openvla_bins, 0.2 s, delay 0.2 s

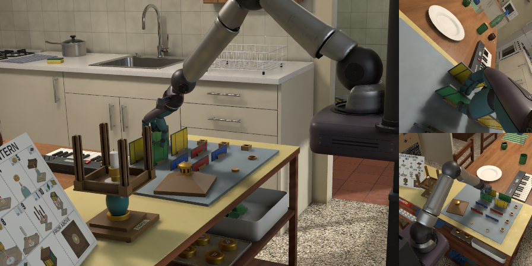R -135 31 1928, 10 92 37, -89 -9 45, 20, tips 15 29 124, 24 64 125, 6 64 125, -10 40 66, -21 39 59. Base. Camera 1460, -3 -97 -26

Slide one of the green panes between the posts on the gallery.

128 128 128 128 128 128 27 128 130 128 128 126 128 128 126 128 128 128 128 128 128 128 128 128 128
